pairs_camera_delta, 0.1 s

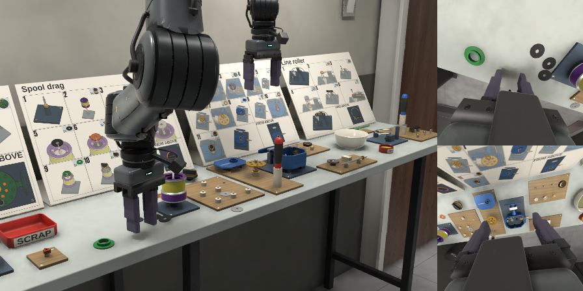R 123 -175 1465, 0 96 27, 75 -17 64, 94. L -154 154 1043, 0 96 26, 60 -21 77, 37. Camera 1254, 0 -96 -27

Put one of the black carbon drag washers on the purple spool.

L: position x=-4 y=-11 z=+9 rotation rx=+0.0 ry=-5.5 rz=-1.5
